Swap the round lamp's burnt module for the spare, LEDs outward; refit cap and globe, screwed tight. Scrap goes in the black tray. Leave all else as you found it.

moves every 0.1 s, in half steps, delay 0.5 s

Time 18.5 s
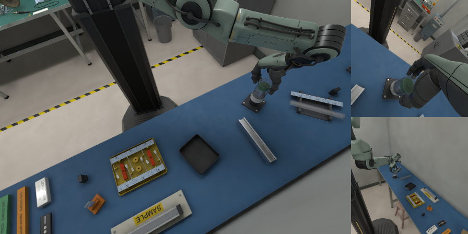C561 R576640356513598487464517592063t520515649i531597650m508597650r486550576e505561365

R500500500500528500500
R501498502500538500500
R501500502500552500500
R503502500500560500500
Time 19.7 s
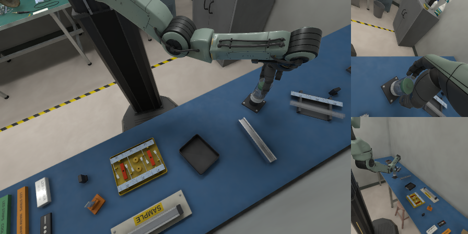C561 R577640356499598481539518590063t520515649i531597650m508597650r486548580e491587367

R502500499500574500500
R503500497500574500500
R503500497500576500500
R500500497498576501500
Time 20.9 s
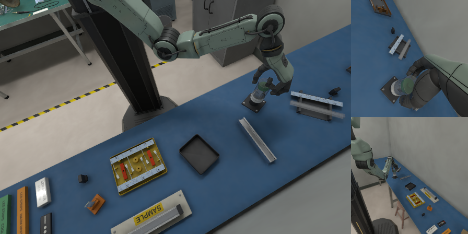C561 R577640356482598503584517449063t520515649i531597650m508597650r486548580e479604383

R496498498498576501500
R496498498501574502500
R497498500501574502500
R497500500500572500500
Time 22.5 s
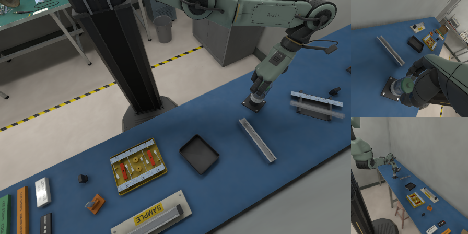C561 R576640355509598516422517440053t520519649i531591650m508592650r486548580e508564382

R503500500500442500500t501517498i499490499m500491498
R504500499500436500500t501517498m500491498r500500496
R504500499500434497500
R503500500500430497500r500500497
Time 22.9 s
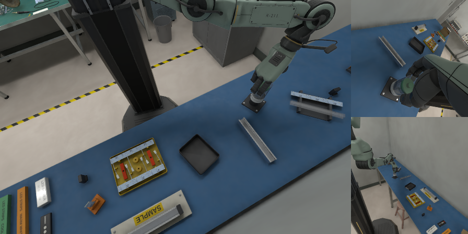C561 R576640355508598517426517435050t520519648i531589649m508589650r486548580e507566382

R503500500500426500500r500501497
R504500502500424500500
R504500502500422500500i499490498r500501497
R504500502502422499500
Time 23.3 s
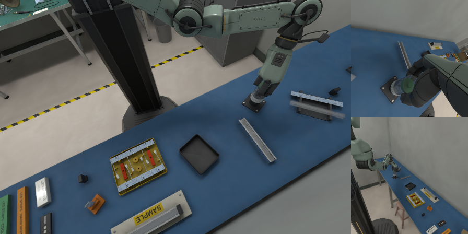C561 R576640355500598519461517409048t519521649i531588650m508588650r486549575e500581385

R503500503502422499500r500501497
R504500505500422500500
R503500503500422500500
R501500504502424499500r500501499
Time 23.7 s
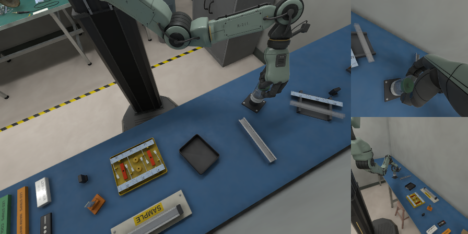C561 R576640355490598515517517403048t519521649i531588650m508588650r486549571e490594387

R501500504502424499500
R501500504501424502500
R499500506501424502500
R499500506500424500500
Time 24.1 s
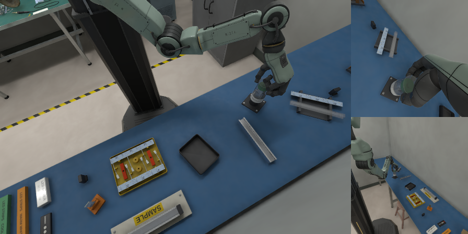C561 R577640355483598507569517430047t519521649i531588650m508588650r486550568e482602385

R498500504502424499500
R498498504503426500500
R498500504501426502500
R497500503500424500500
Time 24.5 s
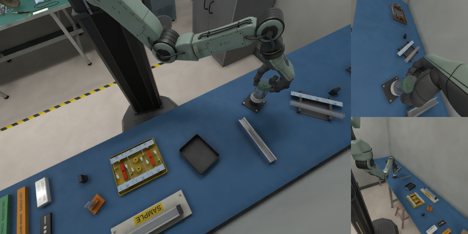C561 R577640356481598498595517473048t519521649i531588650m508588650r486551568e478605381

R495498504500422500500
R495500504500422500500
R496500501501422502500
R496498501501424502500
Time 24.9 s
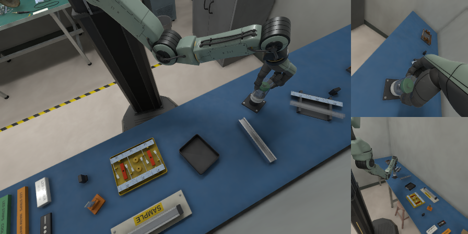C561 R577640356486598487592517536048t519521649i531587650m508587650r486551568e480602375

R496500501500424500500
R496500501500428500500
R497498500500434500500
R497498500500438500500i499492499m500493498
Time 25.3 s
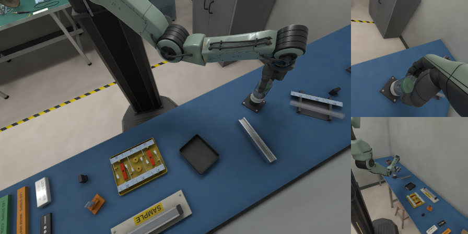C561 R577640356495598482561517577048t519520649i531587650m508587650r486551568e486594370

R497500500500448500500t500508499i499496499m500497499
R499500498498460501500t499500500i500499500m499500500
R499500498498472501500t500499500i500501500m500501500
R499500498500486500500
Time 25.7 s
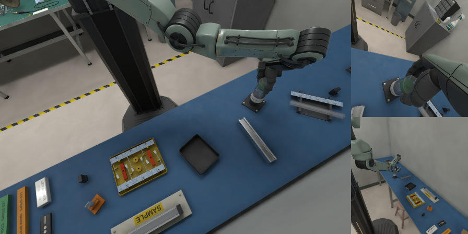C561 R576640356507598483503517598047t520520649i531587650m508587650r486551568e495581366

Rt500499500i500501500m501501500
Rt499499500i500501500m500502500
Rt499495500i500506500m500506500r500499501
Ri500508500m500510500r500498506
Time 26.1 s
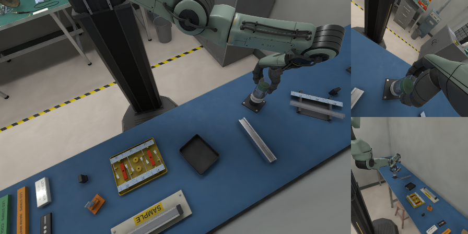C561 R576640356512598486467517593050t520519649i531588650m508588650r486551568e503566365

Rt500498500m500507500r500497508
Ri500503500m500503500r500498508
R501498502500510500500r500499506
R501498502500524500500m500499500r500500504
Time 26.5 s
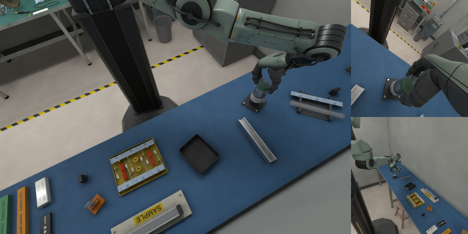C561 R576640356513598487464517592053t520518649i531590650m508590650r486551568e505561365

R500500500500534500500
R500500500500546500500
R501500502500556500500r500500501
R503502500500562500500
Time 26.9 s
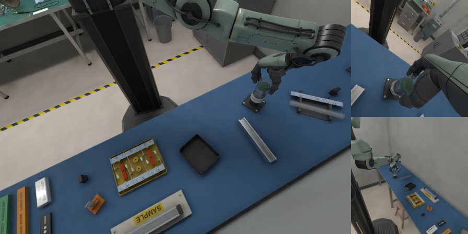C561 R576640356513598486465517592063t519515649i531597650m508598650r486548576e505561365

R503500500500570500500
R503500500500574500500
R503500500500576500500
R503500500499578498500
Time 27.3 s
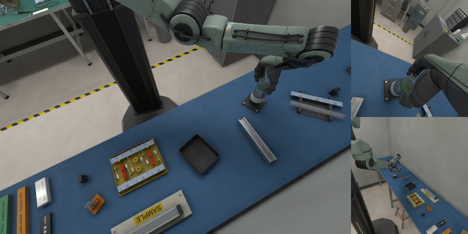C561 R576640356508598484489517598063t520515649i531597650m508597650r486548579e499574366

R503500500499578498500
R503502497500578500500
R503500497500576500500
R502500499500574500500
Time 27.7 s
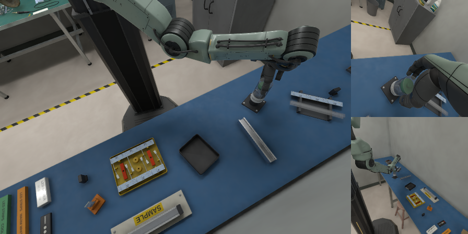C561 R576640356497598482546518587063t520515649i531597650m508597650r486548580e490588368

R502500499499576498500
R500500497499576498500
R500500497500576500500
R502502496500576500500
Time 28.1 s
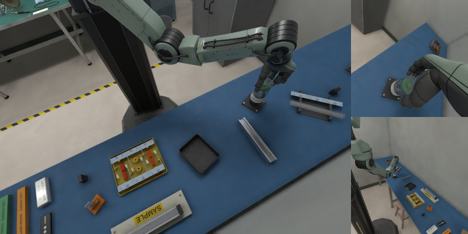C561 R577640356487598486587518546063t520515649i531597650m508597650r486548580e482599373

R500500497498574501500
R499500498498574501500
R500500497498576501500
R499500498498576501500
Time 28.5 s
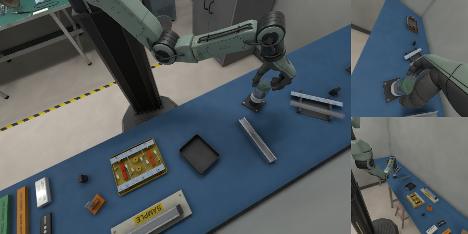C561 R577640356482598495598517490063t520515649i531597650m508597650r486548580e478604378

R497500497498578501500
R497500497501578502500
R496500498501578502500
R497498500498576501500
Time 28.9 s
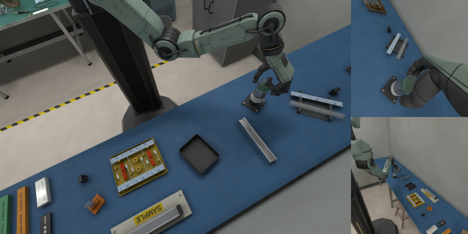C561 R577640355483598506576517437063t520515649i531597650m508597650r486548580e479604383

R497498500498576501500
R497498500501574502500
R496500501501572502500
R496500498498570501500
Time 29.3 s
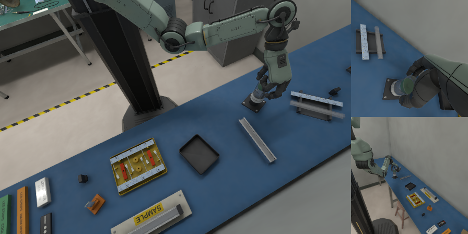C561 R577640355489598515527518405063t520515649i531597650m508597650r486548580e486599386

R496498498500566500500
R496496501500562500500t500502500i499498500m500498500
R497498500500550500500t500505500i499495500m500495500
R498498501500536500500m500495500
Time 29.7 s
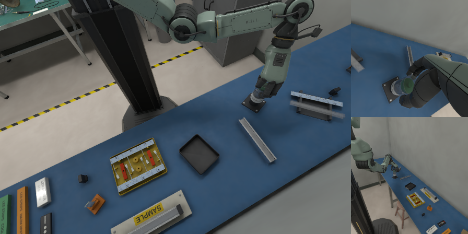C561 R576640355499598519471518406063t520515649i531597650m508597650r486548580e495588386

R498500501501520502500t500504500i500495500m500495500
Rt500504500i500495500m500495500
Rt500499500i500495500m500495500
Ri501500500m500495500
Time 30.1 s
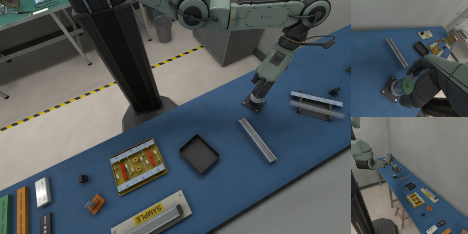C561 R576640355508598516430517431061t520516649i531596650m508596650r486548580e504573384

Rt500505499i500499499m500499499
Rt501513498i500496499m500497498r500501497
R503500500499488498500t501520497i499492499m500494498r500500496
R502498499500468500500i499492499m500492498
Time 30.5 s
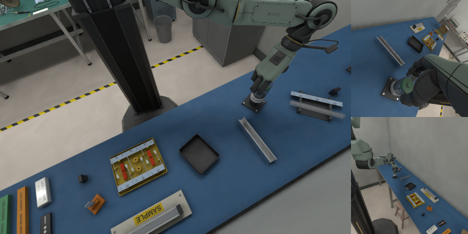C561 R576640355509598516421517440051t520520649i530591650m508590650r486548580e508564382

R502498499500452500500t501518497i499490499m500491498r500500497
R503500497500442500500r500500497
R503498497500436497500r500500497
R504498499500432497500r500501497
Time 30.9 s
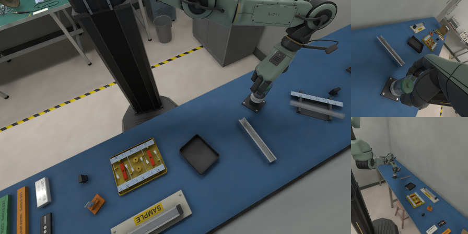C561 R576640355509598516422517439049t520521649i531590649m508589649r486549578e508564382

R504500499500428500500r500501497
R504500499500426500500
R503498500502424499500r500501497
R504498502502422499500
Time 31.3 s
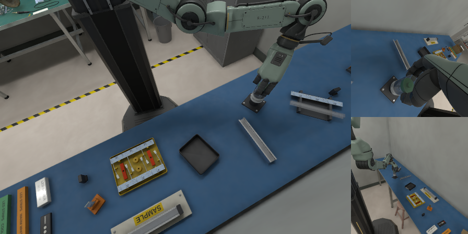C561 R576640355503598518446517418048t520522649i531589650m508588649r486549574e502577385

R504500502502422499500
R504500502502422499500r500501498
R503498503500422500500
R503498503500422500500
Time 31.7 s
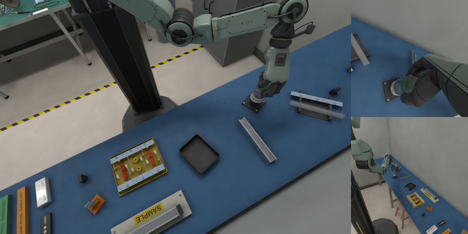C561 R576640355492598517504517402048t519522649i531589650m508588650r486550571e493591387

R503500503503424500500
R501498504503424500500
R501498504502424499500
R501500504502424499500
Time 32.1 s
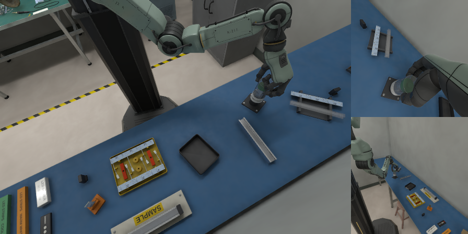C561 R577640355484598509559517421048t519522649i531589650m508588650r486551568e484601385

R499500506501424502500
R497500503501426502500
R497500503501426502500
R496500501501424502500
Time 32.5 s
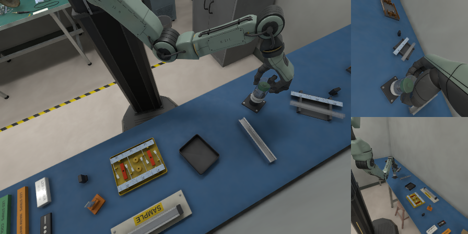C561 R577640356482598499593517467048t519521649i531589650m508588650r486551567e479604382

R496500501500424500500
R496500501501424502500
R496500501501422502500
R496498501501422502500
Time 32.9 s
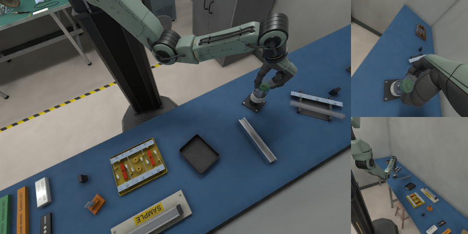C561 R577640356485598489596517524048t520522649i531589650m508588650r486551567e479603377

R496498501501424502500
R494496499500424500500
R494496499500428500500
R497496500500434500500
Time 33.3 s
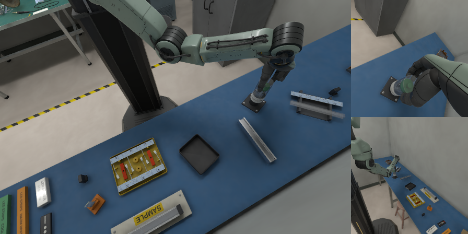C561 R577639356493598482566518573048t520522649i531589650m508588650r486551567e484596371

R497496500500438500500
R497496500500446500500
R499496498500458500500
R499496498500476500500
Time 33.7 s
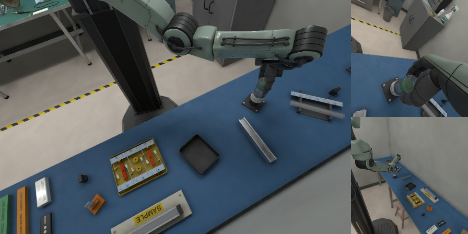C561 R576639356504598482514518597048t520522649i531589650m508588650r486551567e493584367

hold
R498500501
R498500501498500501500
hold
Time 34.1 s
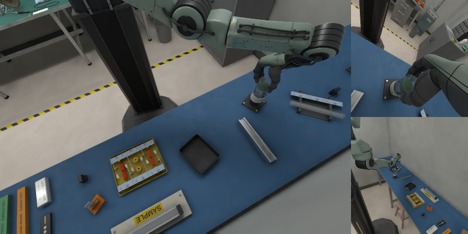C561 R576639356512598486471517594048t520522649i531589650m508588650r486551567e502569366

R500500500500500500500
R500498500
R502488499500510500500
R502476499500522500500
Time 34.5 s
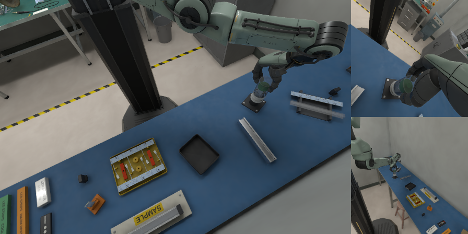C561 R576638356513598486464517592048t520522649i531589650m508588650r486551567e504564366

R498468501500530500500
R501456502500538500500
R501448502500546500500
R503444500500552500500
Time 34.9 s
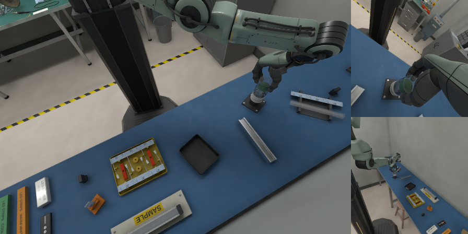C561 R576638356512598486465518592048t520522649i531589650m508588650r486551567e504564366

R501440502502554499500
R503438503502546499500
R506442508501534502500
R524462532501536502500
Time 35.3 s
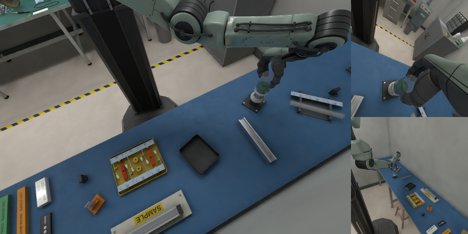C561 R576629356509598483490518598048t520522649i531589650m508588650r486551567e500573366

R540488560500548500500
R548504577500554500500
R551506580500556500500
R547522573499554498500
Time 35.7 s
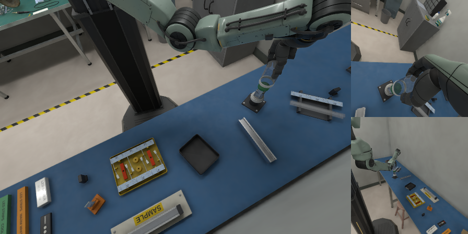C561 R576618357503598482523517596048t520522649i531589650m508588650r486551567e496580366

R541544562499548498500
R529568544499532498500
R515590521499516498500
R505602506
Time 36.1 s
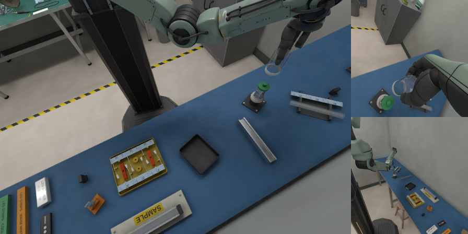C561 R585614370495598483558517579048t520522649i531589650m508588650r486551567e497582373

R500602500
R497594500
R497584500
R499564498
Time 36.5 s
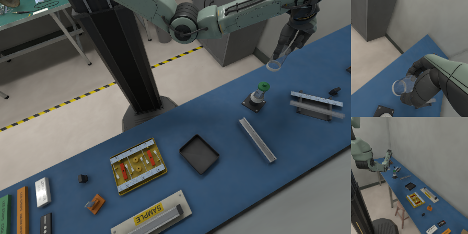C561 R593625382489598484579518558048t520522649i531589650m508588650r486551567e497585383

R499540498
R499526498
R500522500t501515498i499492499m500493499
R500512500t501506499i500497499m500497499
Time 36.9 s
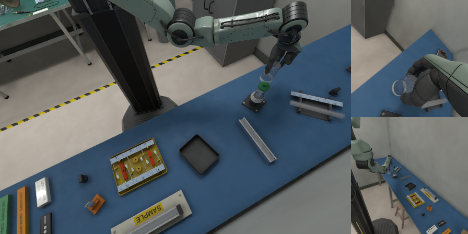C561 R593644383489598484580518557048t520522649i531589650m508588650r486551567e493590384

Rt500499500i500501500m500500499
Rm500501500
Ri500501500m500501500
Rt500500499i500501500m500501500
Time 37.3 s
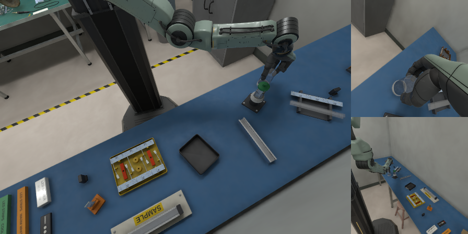C561 R593655382490598484580518557048t520522649i531589650m508588650r486551567e493591384

Rt500498500i500503500m500503500
Rt500494500i500507500m500508500r500499502
Rt500493500i500508500m500509500r500499506
R500498500t500496500i500505500m500506500r500497508
R500496500t500501500i499500500m500501500r500498508
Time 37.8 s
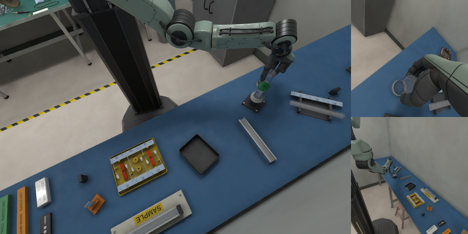C561 R593656382490598484580517557052t520519649i531591650m508590650r486551567e493591384

R500482500t500499500i500502500m500502500r500499506
R500462500t500495500i500505500m500505500r500500504
R500440500t500491500i500509500m500509500
R497422500t500489500i500511500m500511500
R499428498t500489500i500511500m500511500r500500501
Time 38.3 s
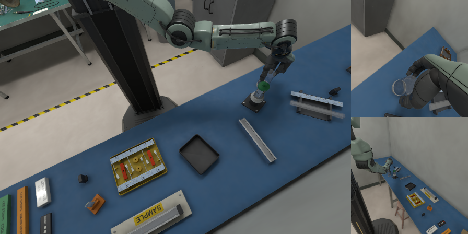C561 R593656383490598484580518557066t519513648i531598650m508598650r486550572e493591384

R500450500t500490500i500509500m500509500
R500474500t500494500
hold
R500500500i500501500m500501500
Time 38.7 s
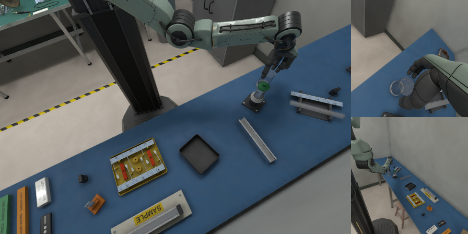C561 R593648383490598484580517557074t519510649i531603650m508603650r486548579e493591384

hold
hold
Rt500499500i499501500m499496500
Rt500497500i495504500m498478494
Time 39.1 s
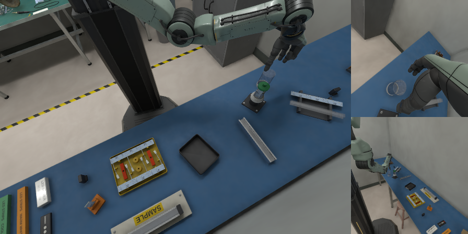C561 R593636382490598484580517557098t519497649i531615650m508615650r486548580e494589384

Rt500493499i492507499m498449474
Rt500492499i492508499m500446452
Ri493505498m501462452
Ri496502499
hold
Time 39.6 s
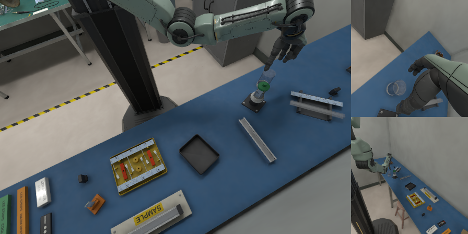C561 R593636382490598484580518557099t519496649i530616650m508613650r486548580e494589384

Rm501499493
hold
hold
R497494497t501507501i500491502
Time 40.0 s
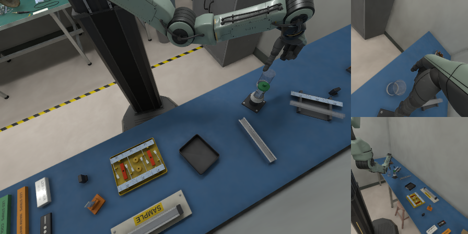C561 R593636382490598484580518557083t519488648i521625648m507554600r486548580e494589384

R496488493t501511501i500487502
R495486491t500513501i500485501
R492486491t500512500i500488500
R491486486502502499500t500511500i500489500
